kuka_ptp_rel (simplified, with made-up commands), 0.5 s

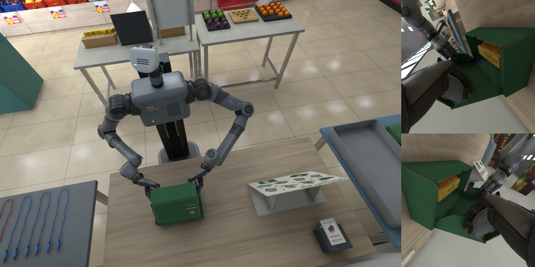R joints -16 37 -19 133 40 -27 -93, 522 -161 944, 96 0 -28, -1 100 -5, 0, tips 18 40 122, 24 54 124, 6 51 124, -14 43 56. L joints 22 60 -54 111 -53 0 24, 546 54 948, 93 -21 -29, 23 97 4, 0, tips 18 -43 122, 24 -57 125, 6 -54 123, -14 -43 56. Torso joints 675. Base. Camera 846 36 1975, -54 12 -83, 26 96 -4

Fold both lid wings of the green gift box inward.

R: PTP_REL {A1 -5.47, A2 0.02, A3 -5.41, A4 -4.27, A5 -2.82, A6 17.82, A7 -9.88}
R: SET_thumb({thumb_x -0.9, thumb_y -0.7, thumb_z 0.9})
L: PTP_REL {A1 -24.69, A2 -24.94, A3 20.14, A4 -4.66, A5 -6.65, A6 13.58, A7 -27.78}
L: SET_thumb({thumb_x 0.0, thumb_y 0.3, thumb_z 1.3})
